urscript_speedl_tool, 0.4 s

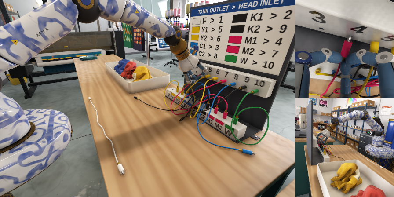R 235 233 672, 54 81 20, 24 8 -97, 3, tips 0 -14 133, 9 6 131, -3 4 132. Base. Camera 1190, -1 44 90, 100 3 0

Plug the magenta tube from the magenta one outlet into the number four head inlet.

speedl(in_tool([0.016, 0.001, -0.024, 0.12, 0.35, 0.01]), a=5)
rq_move(255)
set_thumb([0.000, 0.004, -0.001])
set_index([-0.003, -0.002, 0.000])
set_middle([0.006, -0.004, -0.003])
set_base([0.000, 0.000, 0.000])
